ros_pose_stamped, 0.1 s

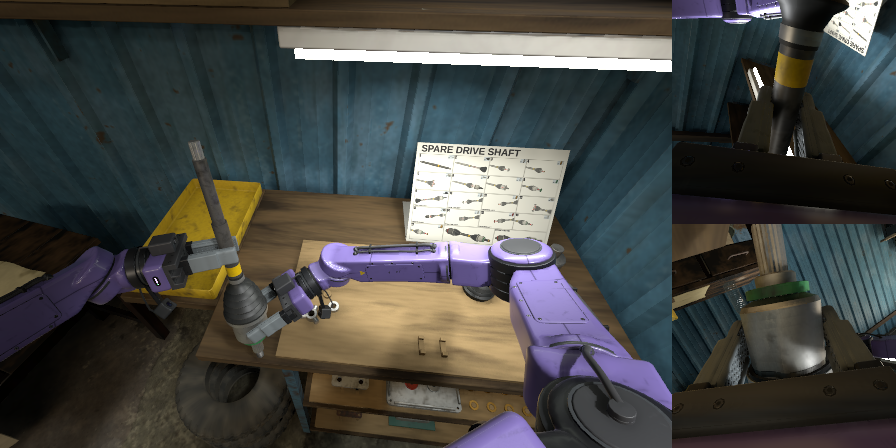R 466 9 137, -10 95 -29, -97 -2 25, 69. L 510 3 311, -15 -99 1, 96 -15 -25, 25. Base. Head -23 45. Camera 128 -32 713, 65 -28 -71, -40 -92 0
right_pose: {position: {x: 0.4656, y: 0.0090, z: 0.1370}, orientation: {x: -0.521, y: 0.613, z: 0.489, w: 0.337}}
right_gripper: {position: 0.0687}
left_pose: {position: {x: 0.5097, y: 0.0029, z: 0.3112}, orientation: {x: 0.473, y: 0.522, z: -0.592, w: 0.390}}
left_gripper: {position: 0.0247}
base: {forward: 0.0000, left: 0.0000, turn_left: 0.000}
head: {pan: -0.409, tilt: 0.785}

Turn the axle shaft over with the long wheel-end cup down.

right_pose: {position: {x: 0.4837, y: 0.0081, z: 0.1288}, orientation: {x: -0.568, y: 0.584, z: 0.432, w: 0.386}}
right_gripper: {position: 0.0592}
left_pose: {position: {x: 0.4952, y: 0.0081, z: 0.3069}, orientation: {x: 0.520, y: 0.475, z: -0.554, w: 0.445}}
left_gripper: {position: 0.0145}
head: {pan: -0.407, tilt: 0.785}
